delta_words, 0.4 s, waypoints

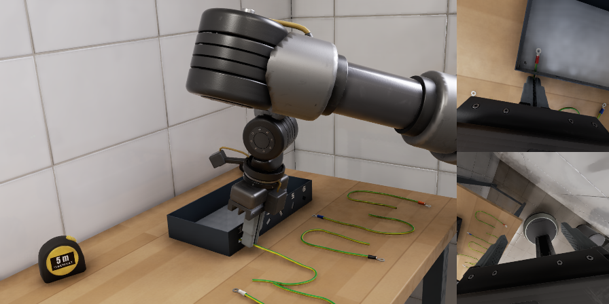R 551 167 1084, 0 100 0, 99 0 13, 110. L 14 420 841, -20 97 16, 61 -1 79, 3. Camera 1298, -2 29 96, 100 6 0

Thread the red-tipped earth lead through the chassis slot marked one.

R right 0 L left 4 up 1 away 3 tipnear 1 cw 1 open 30
